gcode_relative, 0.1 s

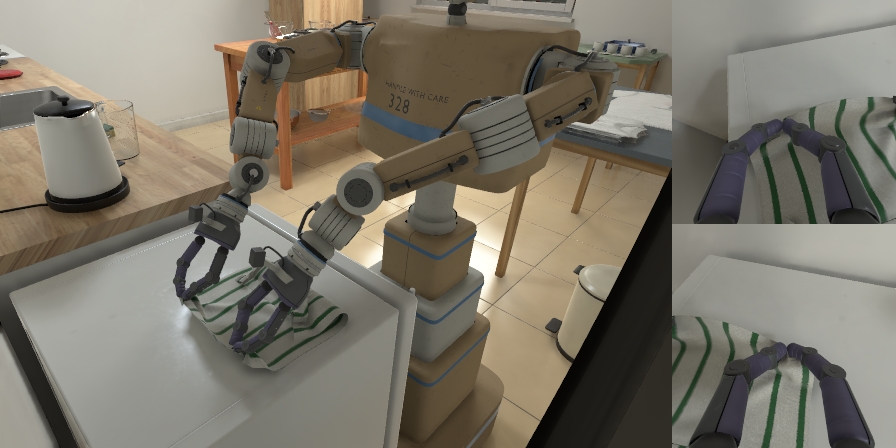R 651 -75 904, 72 15 -67, 21 -98 0, 0, tips 0 -5 147, 0 11 148. L 652 90 905, 73 -15 -67, -20 -98 0, 0, tips 0 5 146, 0 -9 147. Base. Camera 900 547 1409, -61 -61 -51, -72 70 2

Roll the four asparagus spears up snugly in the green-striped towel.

T1 G91 G1 X-13.5 Y0.6 Z13.8 A-0.1 B0.5 C-0.6 S0.1
T2 G91 G1 X-13.6 Y0.2 Z14.6 A0.1 B0.5 C0.5 S0.4
